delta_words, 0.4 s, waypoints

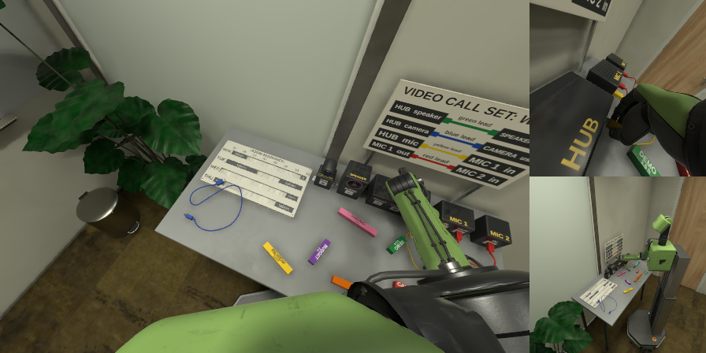R 506 722 281, 11 99 1, 89 -9 -44, 11, tips 16 33 124, 23 59 124, 7 59 124, -10 43 55. Base. Head -9 57. Camera 760, 0 84 54, 100 0 0

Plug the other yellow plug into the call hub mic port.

R left 23 up 4 near 56 tipnear 1 tipright 3 close 11t502520493i498489496m499491496r500500500 B500500500 E501500
